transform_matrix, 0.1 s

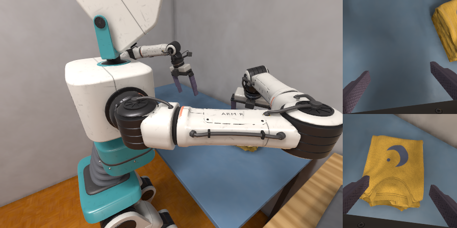R 597 -166 170, 45 21 -87, 42 -91 0, 128. L 493 183 205, 28 -12 -95, 11 -98 16, 128. Base. Camera -33 -520 555, 44 75 -50, 85 -52 -4
right matrix: 0.788 0.418 0.451 0.597 0.361 -0.908 0.212 -0.166 0.498 -0.004 -0.867 0.170; gripper: 0.128
left matrix: 0.952 0.114 0.283 0.493 0.153 -0.981 -0.119 0.183 0.264 0.157 -0.952 0.205; gripper: 0.128
base: 0.000 0.000 0.000

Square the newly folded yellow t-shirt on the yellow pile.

right matrix: 0.799 0.418 0.433 0.579 0.366 -0.908 0.202 -0.162 0.478 -0.003 -0.879 0.170
left matrix: 0.966 0.082 0.243 0.469 0.113 -0.987 -0.116 0.211 0.231 0.140 -0.963 0.208
